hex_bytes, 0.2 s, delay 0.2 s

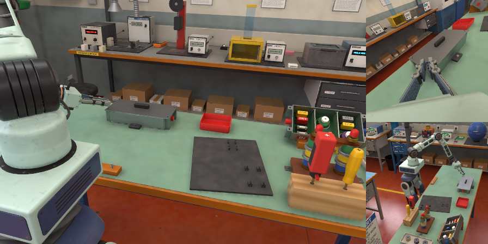R -327 463 1090, 75 37 55, 58 2 -81, 10. Base. Camera 555, 1 45 89, 100 -3 0

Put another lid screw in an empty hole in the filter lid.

7D080681A8117F5804FFF800800800
